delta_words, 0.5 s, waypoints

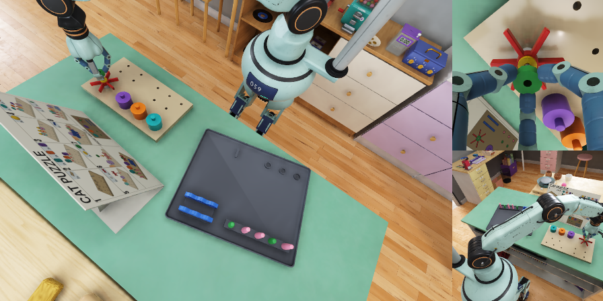R -366 594 549, -1 100 1, 99 1 -15, 23, tips 0 -20 145, 17 10 145, -17 10 145. Base. Camera 688, 13 90 42, 99 -14 0

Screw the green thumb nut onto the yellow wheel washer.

R down 10 near 1 tipaway 1 close 15t500509496i486492493m512494494
